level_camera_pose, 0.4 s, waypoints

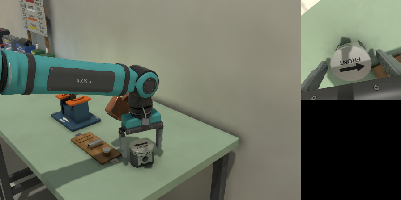R -30 522 812, 0 100 0, -91 0 -41, 106. Camera 571, 0 40 92, 100 1 0
R492631453500600500409500459106

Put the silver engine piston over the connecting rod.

R492630453500600500408500460035
